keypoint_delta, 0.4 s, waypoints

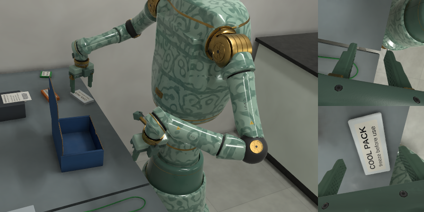R -268 883 1539, 0 100 1, 69 -1 72, 88. L 41 803 977, -17 93 34, 89 -1 46, 46. Base. Camera 945, 6 52 85, 99 -12 0

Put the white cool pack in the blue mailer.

R499538501507500508495500492 L500500500500500500500500500 B500500500
